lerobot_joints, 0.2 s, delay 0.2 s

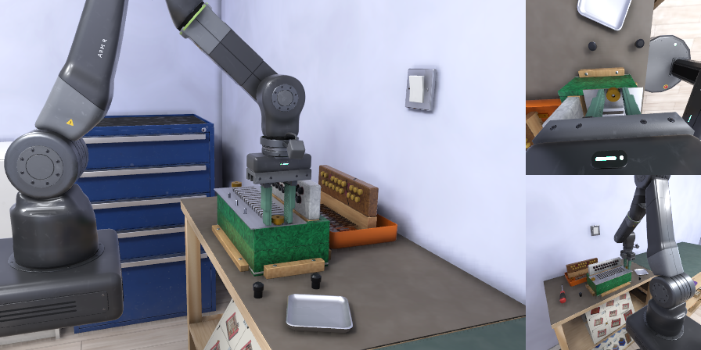R joints 8 30 102 0 48 79, 455 -123 111, 0 0 -100, -100 -5 0, 32. Torso joints 487. Base. Camera 161 -893 387, 32 92 -23, 95 -32 1
{"j1.pos": 8.2, "j2.pos": 30.3, "j3.pos": 101.7, "j4.pos": 0.0, "j5.pos": 47.9, "j6.pos": 79.1, "grip.pos": 29, "t1.pos": 486.8, "forward.pos": 0.0, "left.pos": 0.0, "turn_left.pos": 0.0}

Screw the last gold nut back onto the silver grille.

{"j1.pos": 8.3, "j2.pos": 30.3, "j3.pos": 101.7, "j4.pos": 0.0, "j5.pos": 48.0, "j6.pos": 26.1, "grip.pos": 29, "t1.pos": 486.8, "forward.pos": 0.0, "left.pos": 0.0, "turn_left.pos": 0.0}
